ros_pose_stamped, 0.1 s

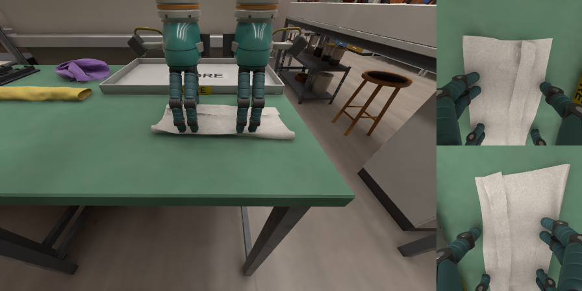R 481 -53 16, -1 0 -100, -100 1 1, 91, tips 0 -53 146, 12 55 146, -12 55 146. L 479 54 16, -1 0 -100, 100 -2 -1, 91, tips 0 56 145, 12 -52 147, -12 -52 146. Base. Head 0 43. Camera 191 0 184, 73 0 -68, 0 -100 0
right_pose: {position: {x: 0.4806, y: -0.0532, z: 0.0165}, orientation: {x: 0.702, y: -0.712, z: -0.003, w: 0.001}}
right_gripper: {position: 0.0909}
right_thumb: {thumb_x: 0.0000, thumb_y: -0.0527, thumb_z: 0.1457}
right_index: {index_x: 0.0115, index_y: 0.0553, index_z: 0.1464}
right_middle: {middle_x: -0.0115, middle_y: 0.0552, middle_z: 0.1465}
left_pose: {position: {x: 0.4787, y: 0.0544, z: 0.0164}, orientation: {x: -0.715, y: -0.699, z: 0.005, w: 0.004}}
left_gripper: {position: 0.0909}
left_thumb: {thumb_x: 0.0000, thumb_y: 0.0560, thumb_z: 0.1453}
left_index: {index_x: 0.0115, index_y: -0.0525, index_z: 0.1466}
left_middle: {middle_x: -0.0115, middle_y: -0.0516, middle_z: 0.1463}
base: {forward: 0.0000, left: 0.0000, turn_left: 0.000}
head: {pan: -0.001, tilt: 0.748}

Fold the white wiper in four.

right_pose: {position: {x: 0.4809, y: -0.0532, z: 0.0156}, orientation: {x: 0.702, y: -0.712, z: -0.001, w: 0.000}}
right_gripper: {position: 0.0886}
right_thumb: {thumb_x: 0.0000, thumb_y: -0.0530, thumb_z: 0.1456}
right_index: {index_x: 0.0115, index_y: 0.0518, index_z: 0.1469}
right_middle: {middle_x: -0.0115, middle_y: 0.0535, middle_z: 0.1465}
left_pose: {position: {x: 0.4788, y: 0.0544, z: 0.0155}, orientation: {x: -0.715, y: -0.699, z: 0.004, w: 0.004}}
left_gripper: {position: 0.0763}
left_thumb: {thumb_x: 0.0000, thumb_y: 0.0453, thumb_z: 0.1458}
left_index: {index_x: 0.0115, index_y: -0.0465, index_z: 0.1471}
left_middle: {middle_x: -0.0115, middle_y: -0.0439, middle_z: 0.1468}
base: {forward: 0.0000, left: 0.0001, turn_left: 0.000}
